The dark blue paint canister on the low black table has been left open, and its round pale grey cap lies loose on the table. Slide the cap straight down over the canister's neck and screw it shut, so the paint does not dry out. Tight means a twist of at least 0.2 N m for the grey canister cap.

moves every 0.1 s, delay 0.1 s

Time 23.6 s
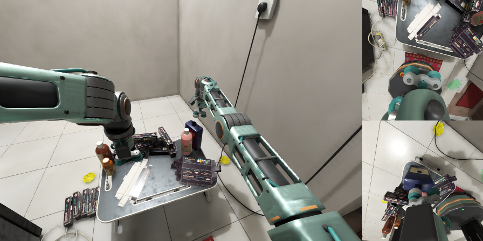C536 R528619422499600501589501454000e543575339 L462592321500600499595501530040e431501259

R501506496497491499500
R501511495498482501500e506475498 Le500504497
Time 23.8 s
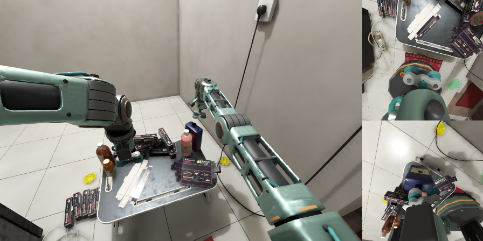C536 R528621422499600501591502458000e544574339 L462593321500600499595501530040e431501259

R500512495500475503500
R499513495500474502500
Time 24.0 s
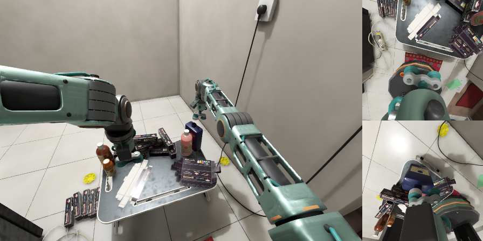C536 R528623421495600501596505473000e546568339 L462593321500600499595501530040e431502258

R499513498500476501500
R500511498500484500500
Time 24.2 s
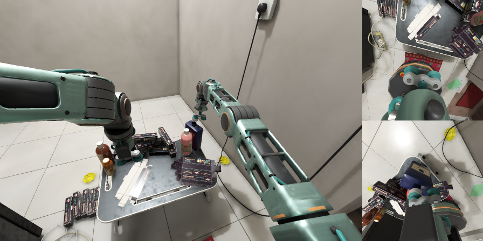C536 R527626421491600500599508492000e547569339 L462592321500600500595501530040e431501258

R499507499501493499500
R498504500501497498500
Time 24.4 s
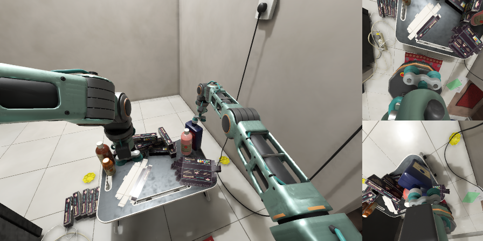C536 R527628420490599499599510502000e548570339 L462592321500600499595501530040e431502258

R499502500
R499502500500500496500
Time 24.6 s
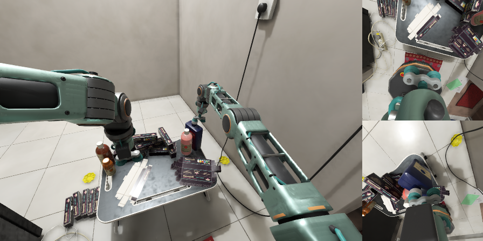C536 R527629421489599500599511503000e548570340 L462592321500600499595501530040e431502258

R498501500501500495500
R498501500501500494500
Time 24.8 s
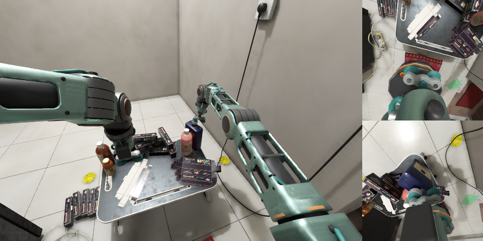C536 R527629421490600500599510503000e547571339 L462592321500600499595501530040e431502258

R498501499500500493500
R499502499499500492500
